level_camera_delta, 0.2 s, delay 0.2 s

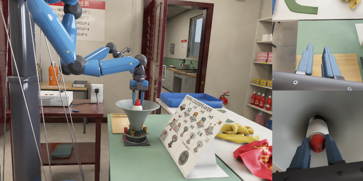R 23 271 1108, 0 100 0, 99 0 11, 32. L -15 138 1477, 71 70 6, -2 11 -99, 22. Base. Camera 493, 1 18 98, 100 -5 0

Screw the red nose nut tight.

R500500500500603500497 L500500500500500500500 B500500500
